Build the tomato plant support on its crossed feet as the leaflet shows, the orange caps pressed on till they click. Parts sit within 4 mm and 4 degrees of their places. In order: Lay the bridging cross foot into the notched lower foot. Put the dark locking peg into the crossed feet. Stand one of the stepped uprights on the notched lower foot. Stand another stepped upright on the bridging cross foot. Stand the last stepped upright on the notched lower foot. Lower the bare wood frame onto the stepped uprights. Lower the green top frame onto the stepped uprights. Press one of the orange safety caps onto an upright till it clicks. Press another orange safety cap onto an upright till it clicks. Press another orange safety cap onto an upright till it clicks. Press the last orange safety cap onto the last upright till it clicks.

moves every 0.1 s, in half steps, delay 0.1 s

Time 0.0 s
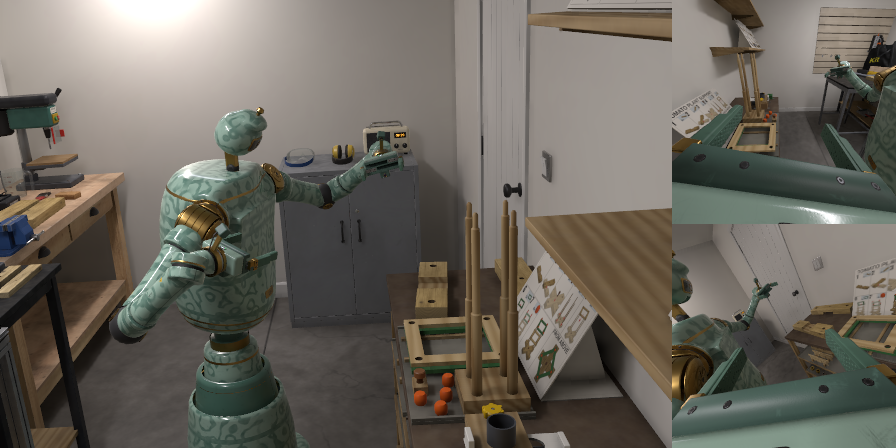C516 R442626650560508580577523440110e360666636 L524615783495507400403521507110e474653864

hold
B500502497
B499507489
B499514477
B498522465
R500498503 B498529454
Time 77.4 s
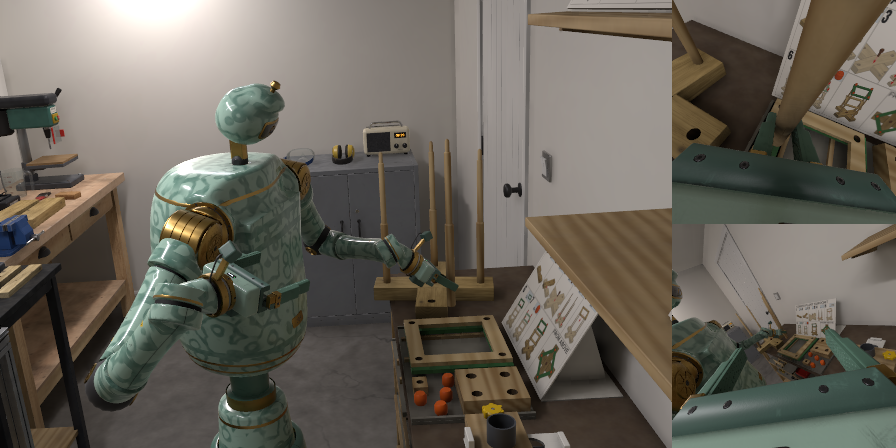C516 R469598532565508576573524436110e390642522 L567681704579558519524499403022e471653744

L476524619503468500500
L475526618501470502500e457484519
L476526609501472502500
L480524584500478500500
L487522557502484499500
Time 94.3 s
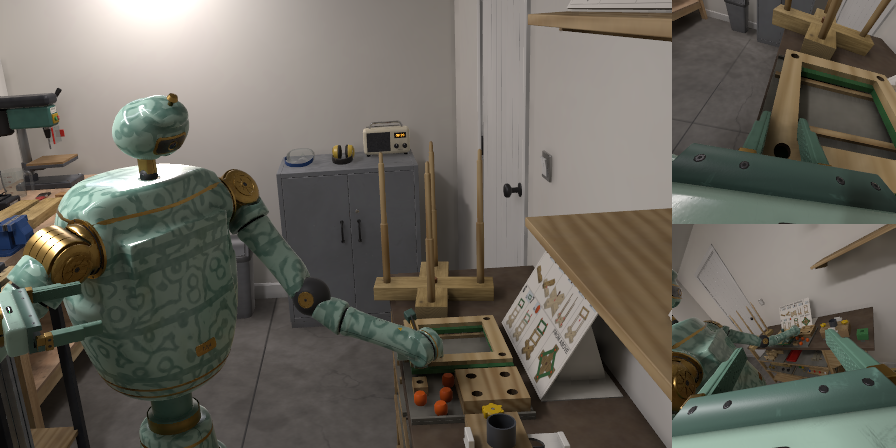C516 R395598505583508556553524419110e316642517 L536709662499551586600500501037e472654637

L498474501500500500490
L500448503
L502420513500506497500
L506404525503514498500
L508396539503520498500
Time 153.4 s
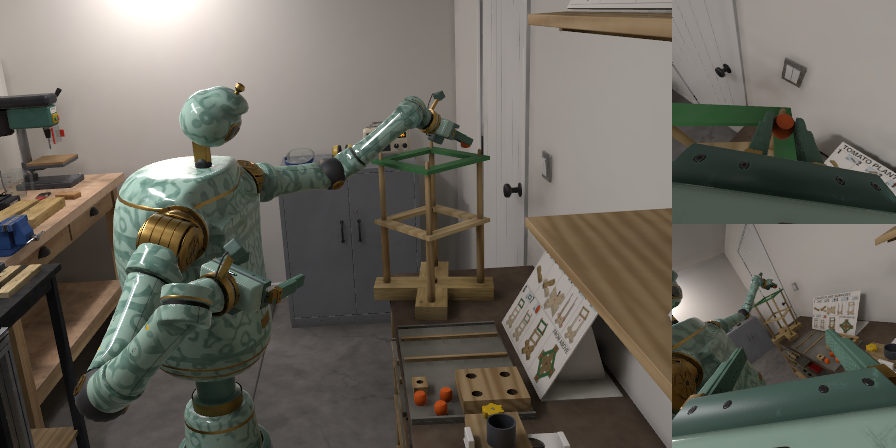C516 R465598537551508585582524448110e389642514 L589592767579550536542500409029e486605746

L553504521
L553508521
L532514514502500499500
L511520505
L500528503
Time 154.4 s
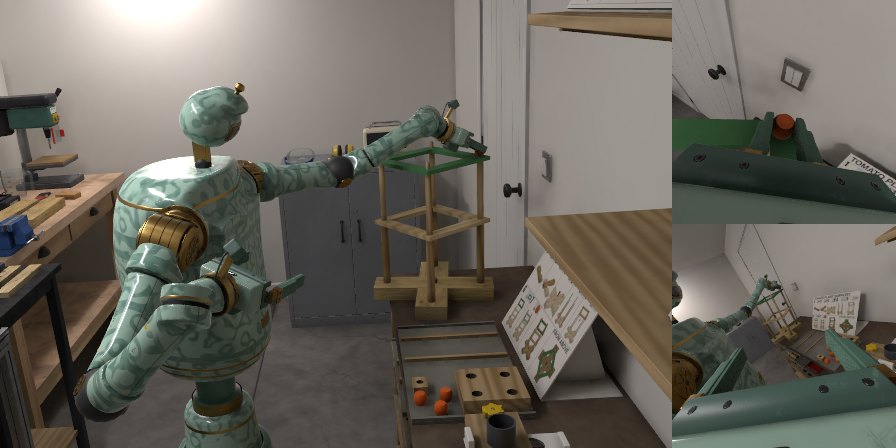C516 R465598537551508585582523448110e389642514 L599599772580548536542499409029e491603740

hold
hold
hold
L502520503
L501514502
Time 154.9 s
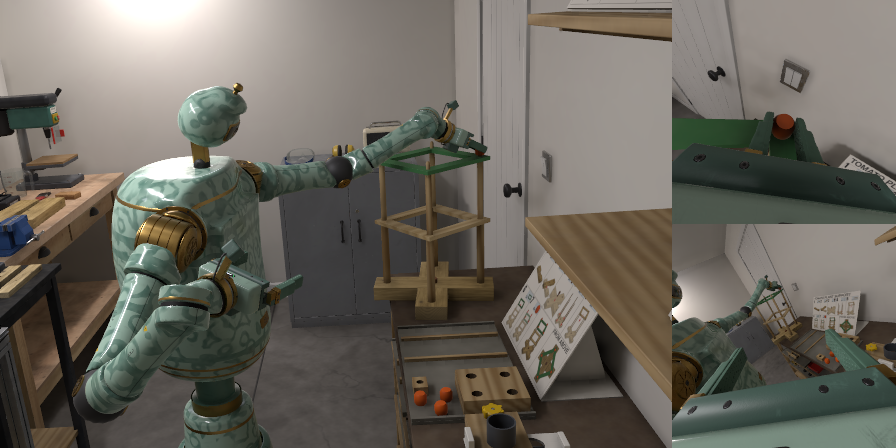C516 R465599536551508585582523448110e389642514 L599599772580547536541499409029e491603740

L501508502
L501504502
L498502501
L500500500
L500498500
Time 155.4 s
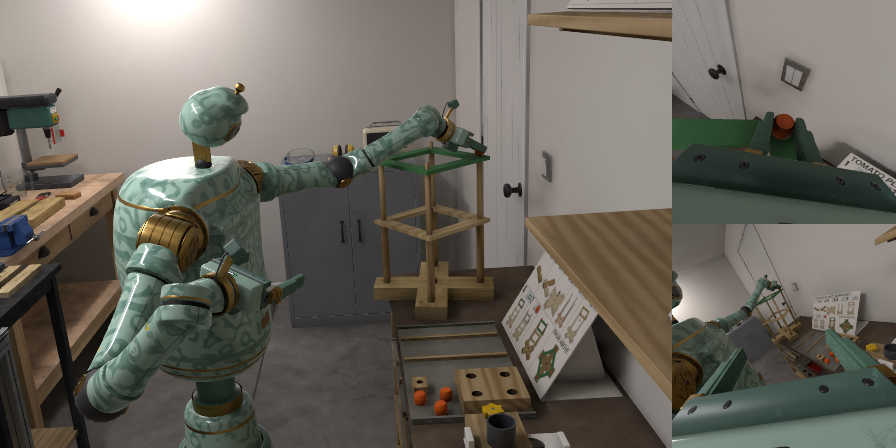C516 R465598537551508585582524448110e389642514 L599599772579549536542500409029e491603740

L500496500
L500494500
L499492498
hold
hold
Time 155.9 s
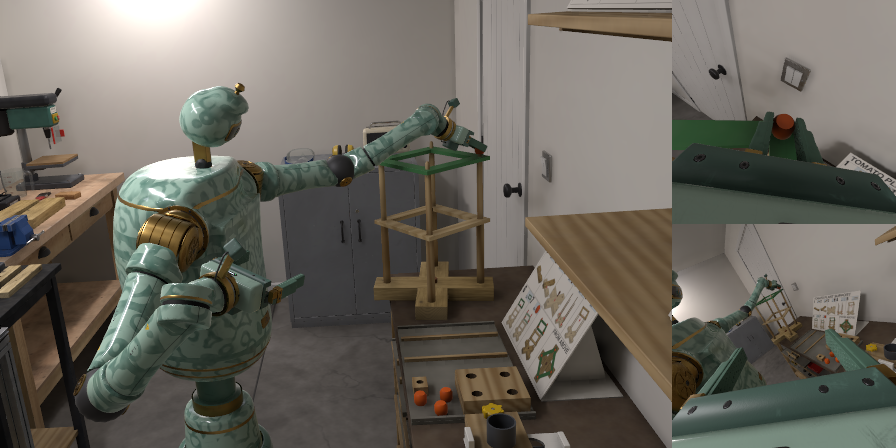C516 R465598537551508585582524448110e389642514 L599598772579550536542500409029e492602740

hold
L498482501
L498466501
L498460501
L498468501
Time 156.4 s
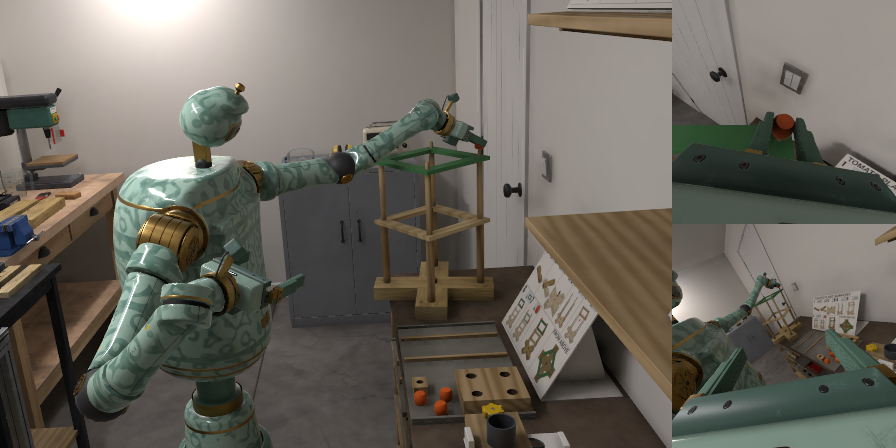C516 R465598537551508585582524448110e389642514 L599594772579550536541500409029e492600739

L500494500
L500520500
L500530500
L498530501
L498524501
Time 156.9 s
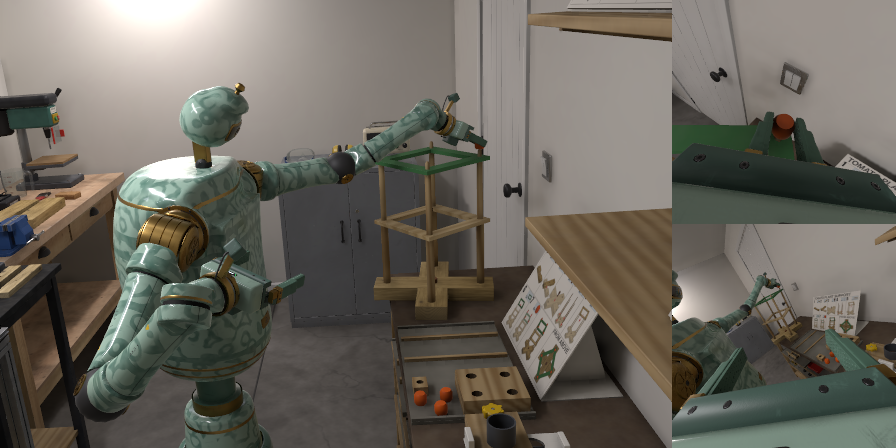C516 R465598537551508585582524448110e389642514 L599596772579550536542500409029e493600739

L498520501500500500517
hold
hold
L500500500
hold
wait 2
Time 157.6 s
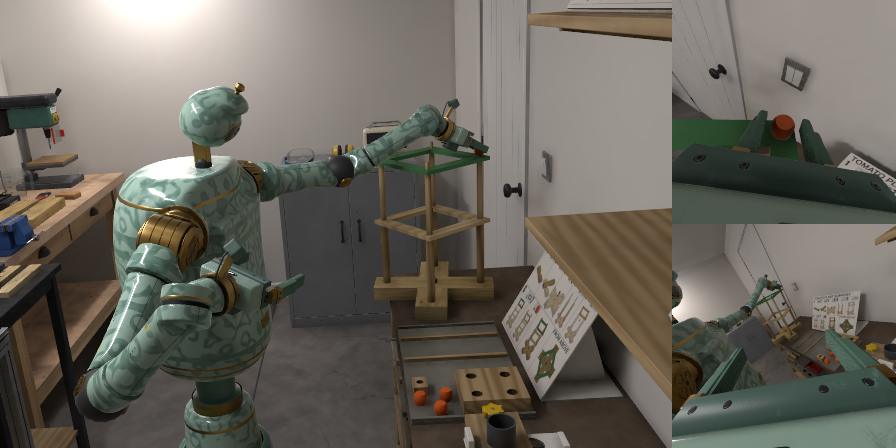C516 R465598537551508585582524448110e389642514 L599599772579550536542500409046e492602740

L499486498
L497472500
L497468500
L497474500501502502500
L497484500
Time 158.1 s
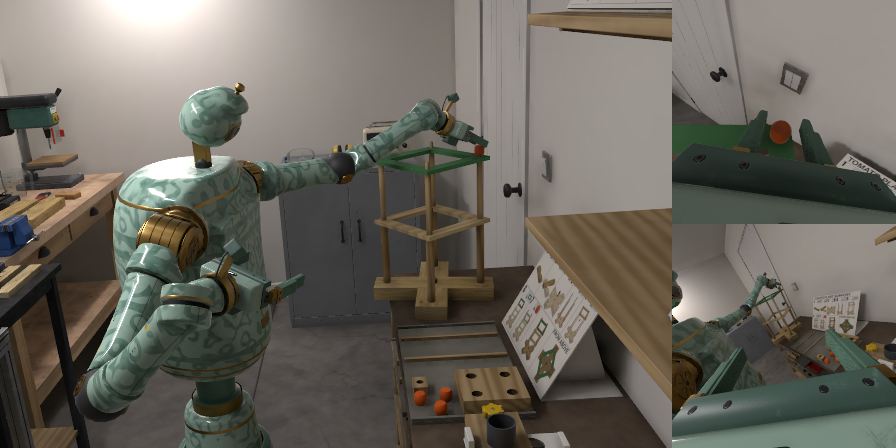C516 R465598537551508585582524448110e389642514 L599594772579550536541500409046e492600739

L498494501500500500500
hold
L500498500500500500460
L499498498500500500460
L497498500500500500460
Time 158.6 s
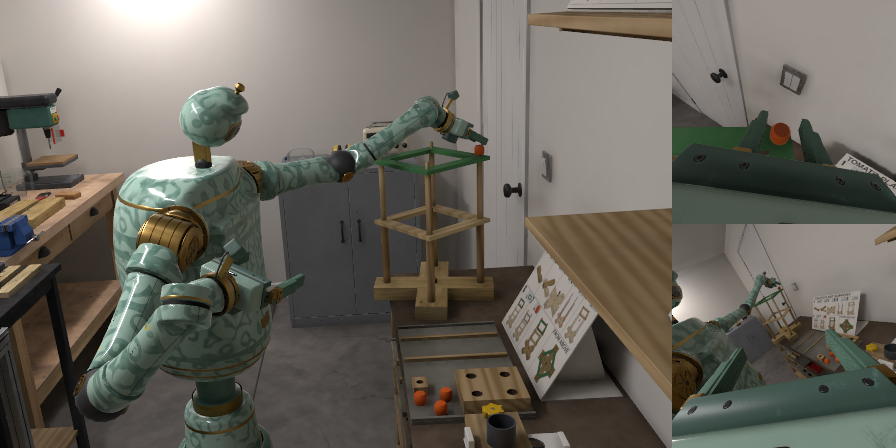C516 R465598537551508585582524448110e389642514 L599593772579550536541500409013e493599738

L498500501500500500487
hold
L501508502
L501516502
L502520503
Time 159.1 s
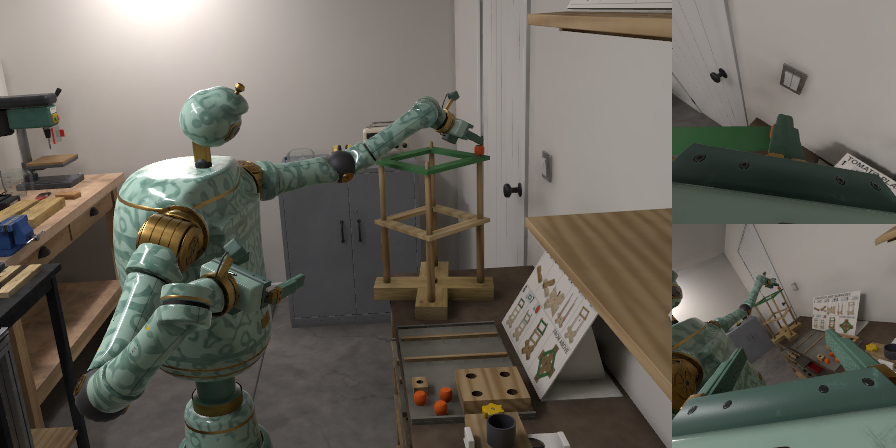C516 R465598537551508585582524448110e389642514 L599594772579550536541500409000e493599739

L504522502
L506526505
L508532507
L508532507
hold
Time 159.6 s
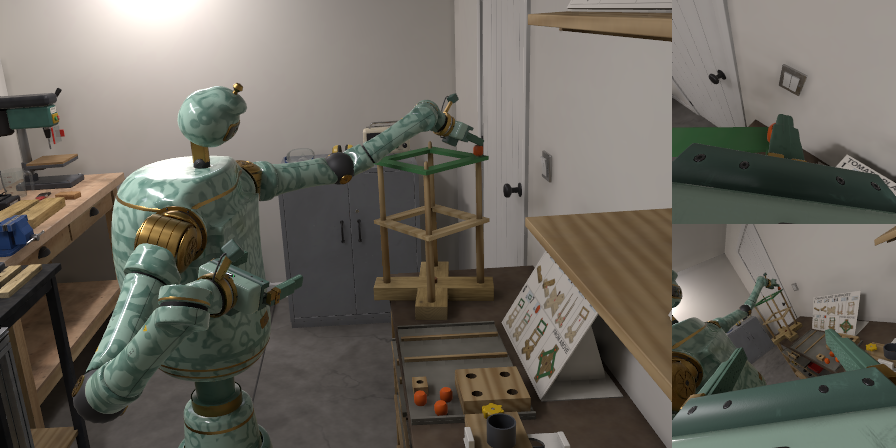C516 R465599536551508585582523448110e389642514 L599596772580548536541500409000e492601739

hold
hold
L502510503
L500498503
L497488502
L494480499498500501540
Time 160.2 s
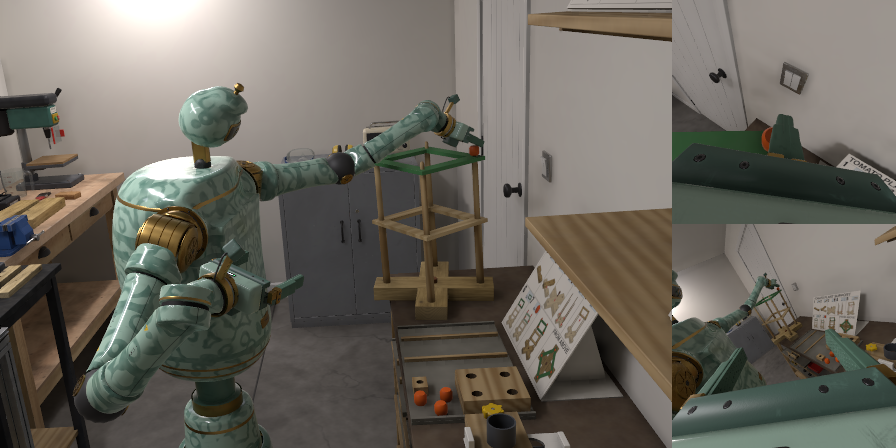C516 R465599537551508585582524448110e389642514 L600595772579550536541501409000e493600739

L493482498500500500540
L496494498500500500540
L500500500500500500520
hold
hold
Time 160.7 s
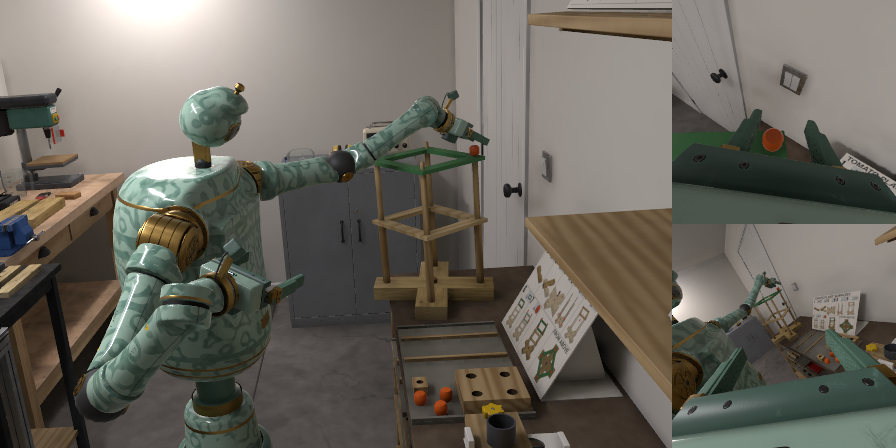C516 R465598537551508585582524448110e389642514 L599593772579550536541500409060e493599739

hold
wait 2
L487508502
L476516505497498500500
L479524505
L491528504
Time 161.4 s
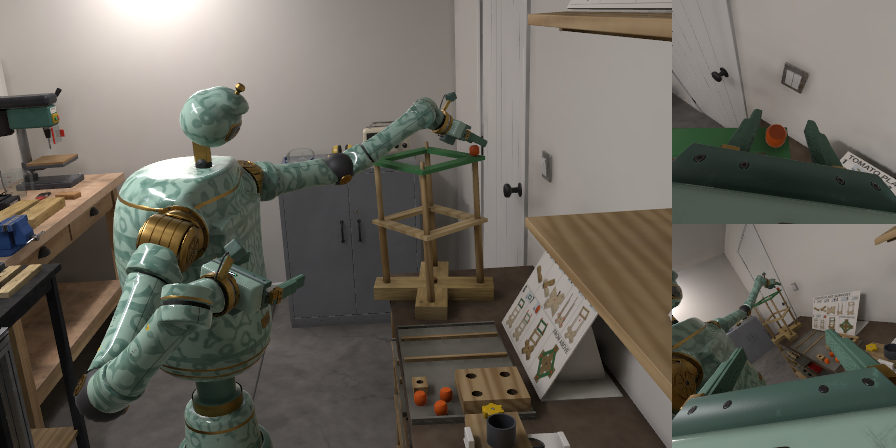C516 R465598537551508585582524448110e389642514 L596595772579550536542500409060e490603742

L500528503
L501522502
L500512500
hold
hold
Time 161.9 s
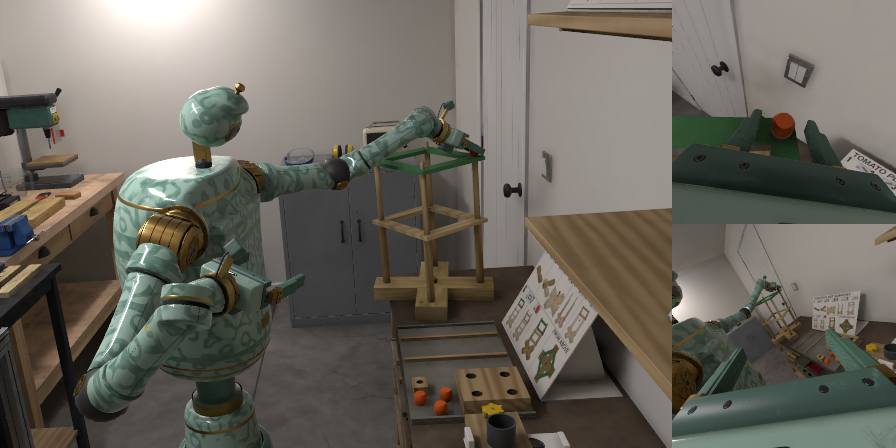C516 R465598537551508585582524448110e389642514 L596601773579550536542499409060e488605743

L500498500500500500460
L500498500500500500460
L498500501500500500460
L498500501500500500471
hold
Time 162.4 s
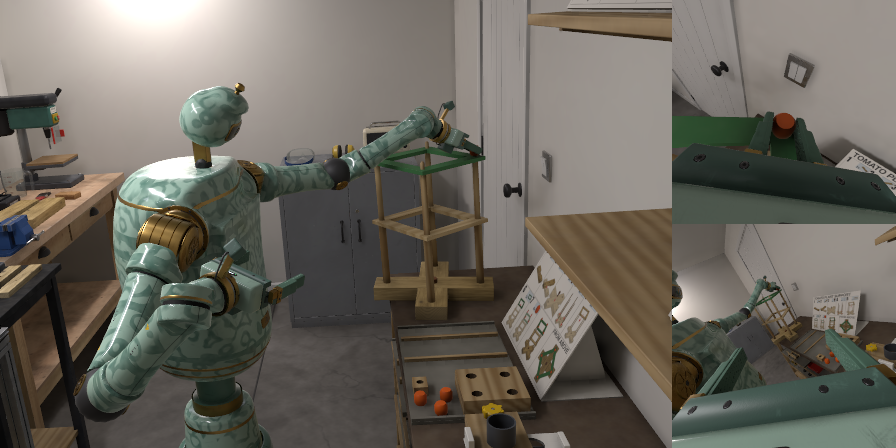C516 R465598537551508585582524448110e389642514 L596600773579550536542499409029e488605743

L504500499
L510500497
L513500498
L513500498
L512500499
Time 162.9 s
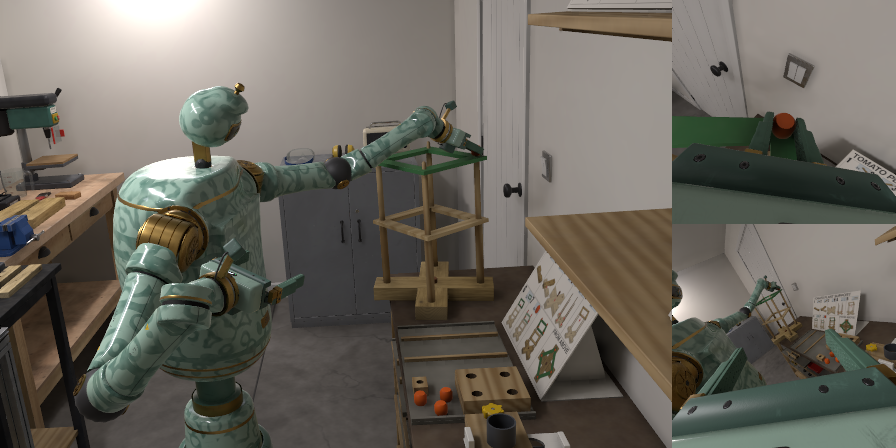C516 R465598537551508585582524448110e389642514 L598600772578551536542500409029e491604741

L512500499
L510506500
L507514500
L505520504
L506524505
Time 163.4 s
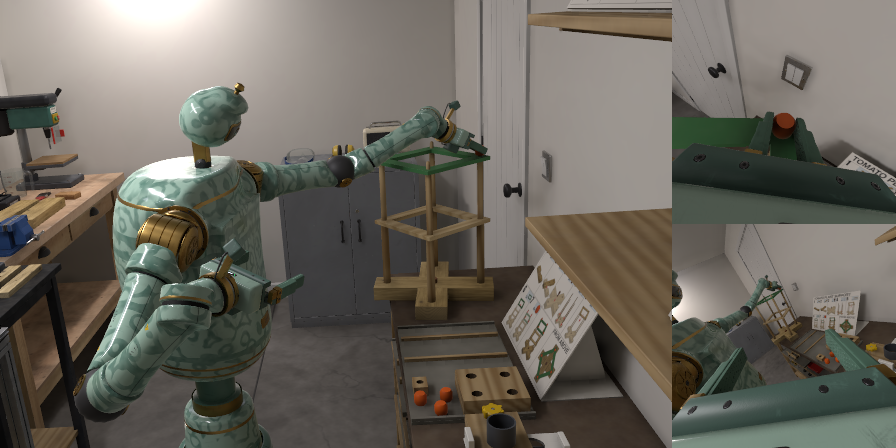C516 R465598537551508585582523448110e389642514 L600601772579550536542500409029e492603739

L506526505
hold
L506526505
hold
L506524505
L504520505
L500514503
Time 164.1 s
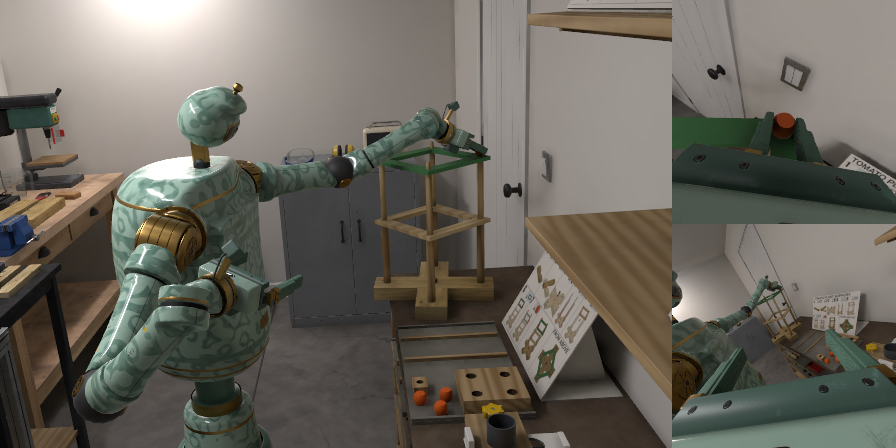C516 R465599536551508585582523448110e389642514 L600601772580548536541499409029e492603739

L500510503
L498506501
L498502501
L498500501
L500498500
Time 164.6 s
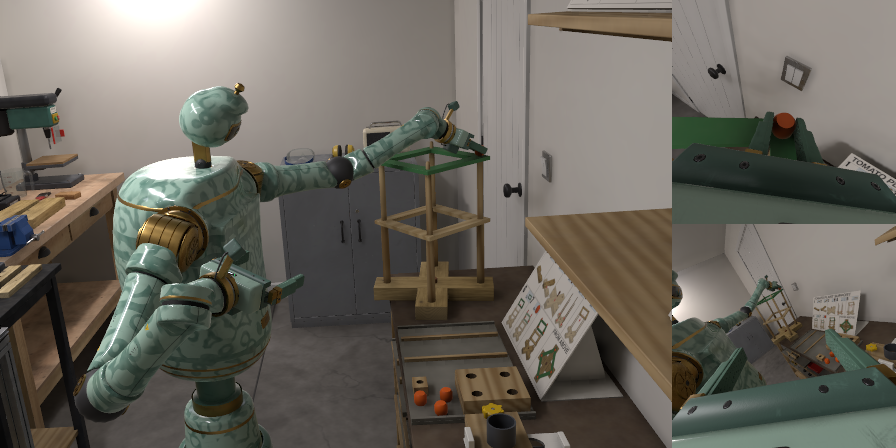C516 R465598537551508585582524448110e389642514 L600601772579549536542499409029e491603740

L499496498
L497494500
L497492500
hold
hold
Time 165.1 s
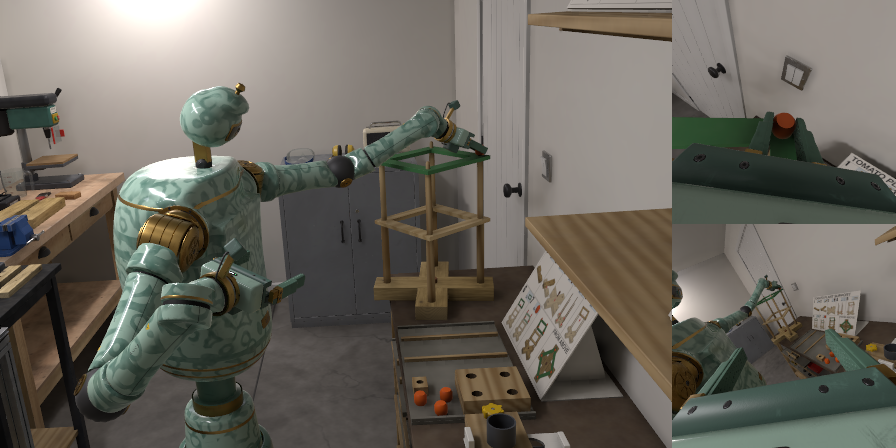C516 R465598537551508585582524448110e389642514 L600600772579550536542499409029e492603740

hold
L497502500
L497506500500500500517
hold
hold
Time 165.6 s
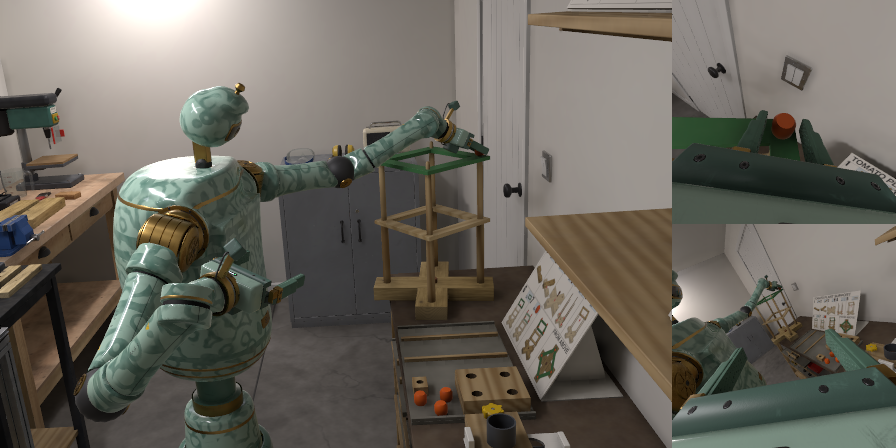C516 R465598537551508585582524448110e389642514 L599601772579550536542499409046e491603740

hold
L499498498
L492476496
L481450491
L464440474
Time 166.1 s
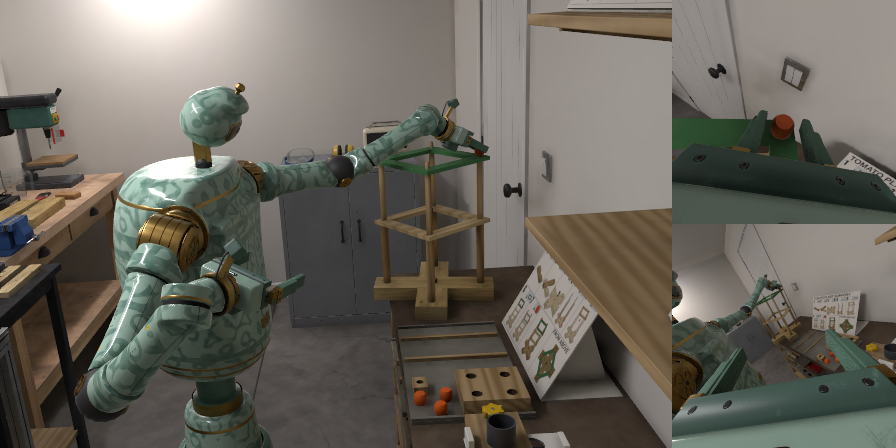C516 R465598537551508585582524448110e389642514 L599597772579550536542499409046e491603740

L449444453500502500500
L442466431500504500500
L443488413500504500500
L451508402498506501500
L456522399500506503500
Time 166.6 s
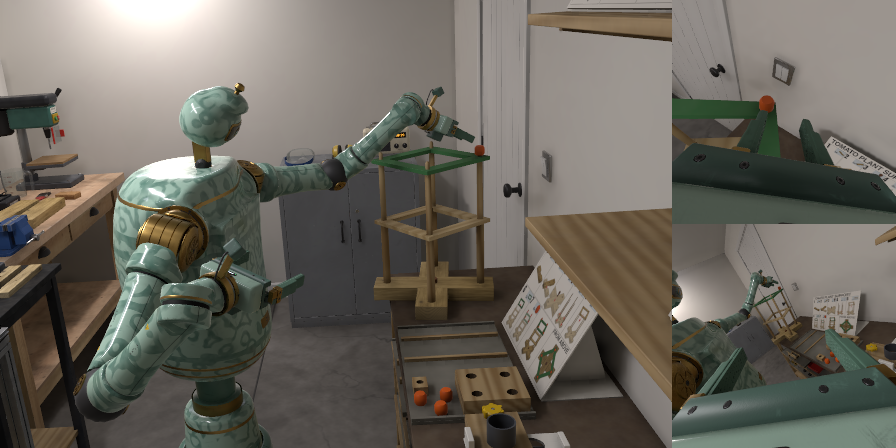C516 R465598537551508585582524448110e389642514 L585588755580549534539499408046e487606745

L461536400500506503500
L467546400498508501500
L472556404498508501500
L473562406500508500500
L474566410500508500500
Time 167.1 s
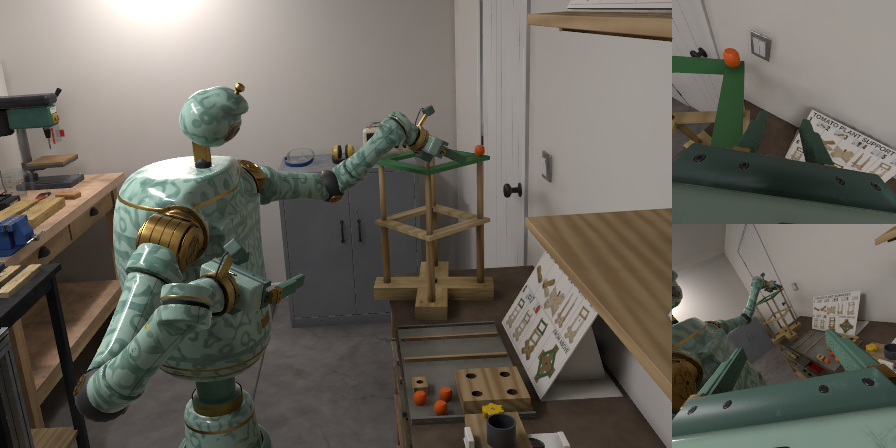C516 R465598537551508585582524448110e389642514 L576600726582549528533500406046e484616745

L473570413498510501500e495546484
L473572413498510501500
L473574416498510501500
L471574417498510501500
L473574418500510500500
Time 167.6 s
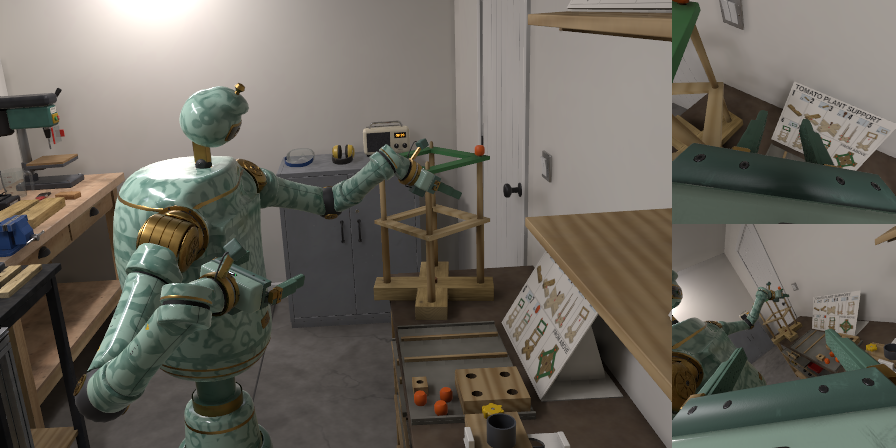C516 R465598537551508585582524448110e389642514 L570617706584550522525500403046e483626741

L473572418500510500500
L473574418500512500500
L471574420498512501500
L471574420498510501500
L473574418500510500500
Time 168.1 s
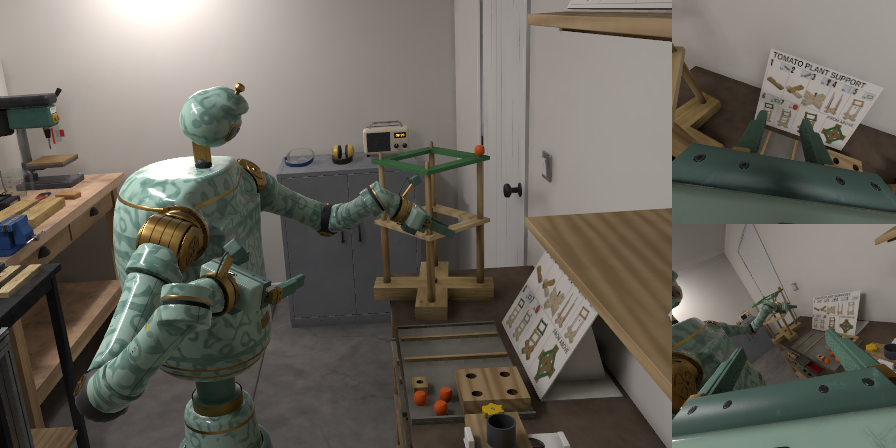C516 R465598537551508585582524448110e389642514 L562637684586550513516499401046e481637734

L475574419500510500500
L475574419500510500500
L474574420500512500500
L474574420500512500500
L475574419500510500500
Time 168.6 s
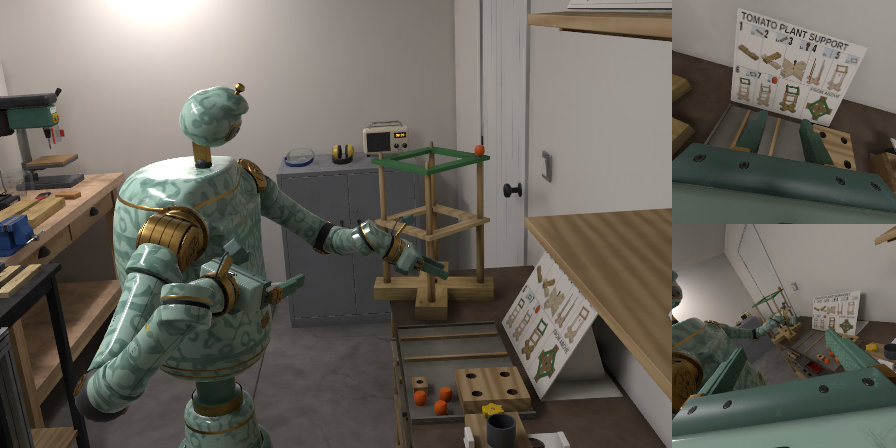C516 R465598537551508585582524448110e389642514 L555659661587550505506500400046e479649722

L475576419498510501500
L475574419498510501500
L475574419500512500500
L475574419500512500500
L478574419500510500500
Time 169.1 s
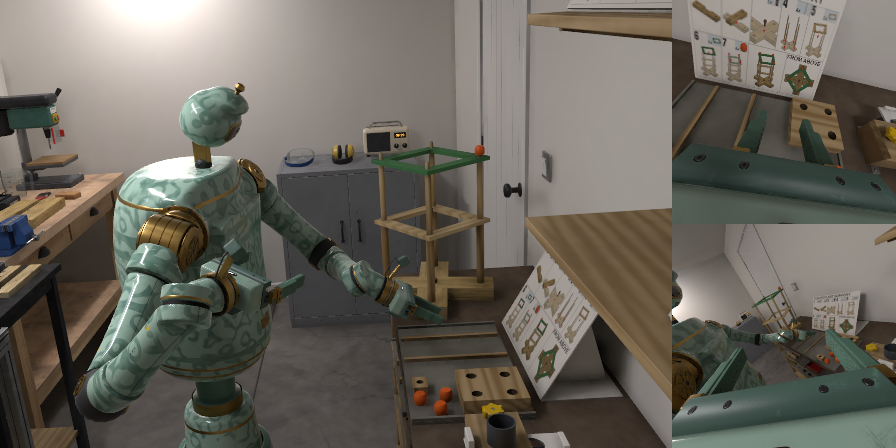C516 R465598537551508585582524448110e389642514 L550678641587550498497500400046e477654711

L478574419500510500500
L478574419500510500500
L477568425498510501500
L483552443498508501500
L489536461500506500500
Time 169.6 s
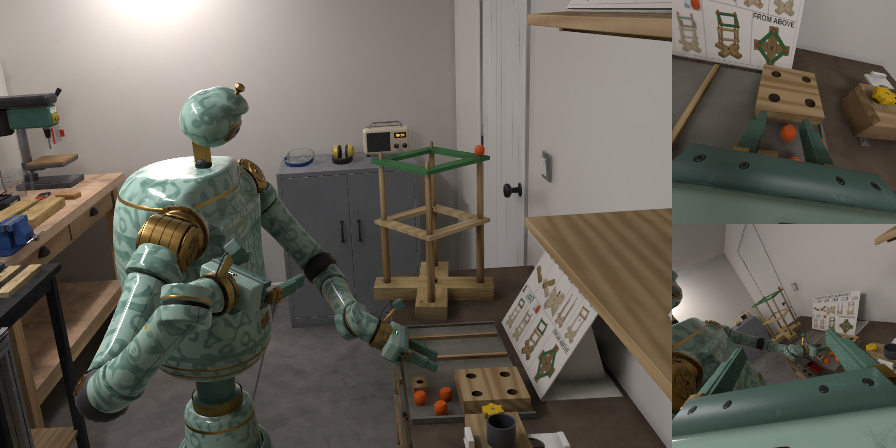C516 R465599537551508585582524448110e389642514 L544697620586550490489500401046e475659695

L496518481
L498506494
hold
hold
L513518498
L530538493
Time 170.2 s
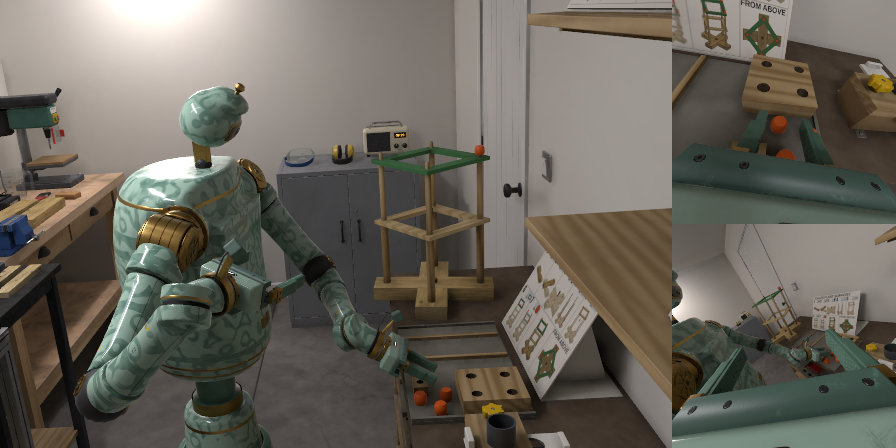C516 R465598537551508585582524448110e389642514 L544700617586550489487500401046e475659690

L533548491500502500500
L529550492
L516542495
L507530500
L503514500
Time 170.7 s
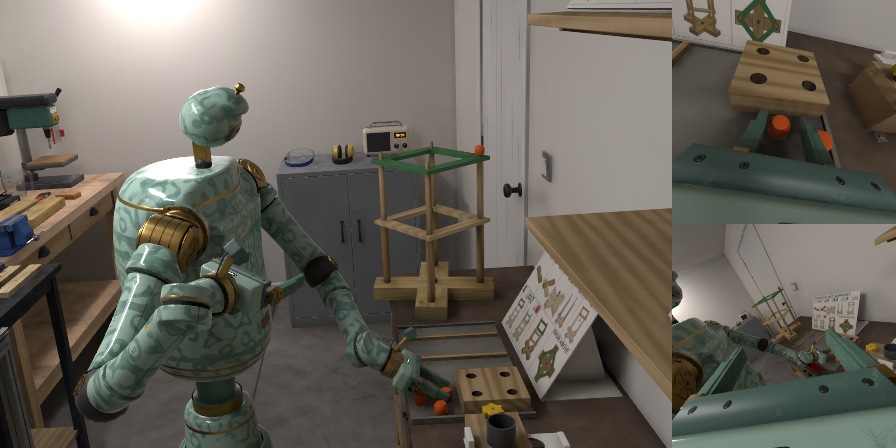C516 R465599537551508585582524448110e389642514 L551712615586550489487500401046e476657682

hold
hold
L498500501498500501460
L498500501500500500460
L500500500500500500460
